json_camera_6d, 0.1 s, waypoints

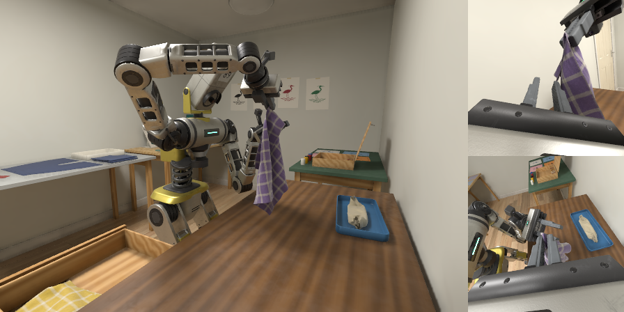R 119 -166 773, 40 41 82, 88 8 -47, 8. L 169 -104 825, 35 -5 -94, -79 52 -32, 26. Base. Camera 1203, 0 -99 -17
{"right": {"position": [0.119, -0.166, 0.773], "rotation": [0.259, -0.909, 0.327, 0.880, 0.082, -0.468], "gripper": 0.008}, "left": {"position": [0.169, -0.104, 0.825], "rotation": [-0.500, -0.854, -0.140, -0.792, 0.517, -0.324], "gripper": 0.026}, "base": [0.000, 0.000, 0.000]}

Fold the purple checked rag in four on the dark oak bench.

{"right": {"position": [0.118, -0.165, 0.773], "rotation": [0.259, -0.909, 0.327, 0.880, 0.082, -0.468], "gripper": 0.000}, "left": {"position": [0.179, -0.102, 0.816], "rotation": [-0.496, -0.856, -0.147, -0.798, 0.516, -0.313], "gripper": 0.026}, "base": [0.000, 0.000, 0.000]}
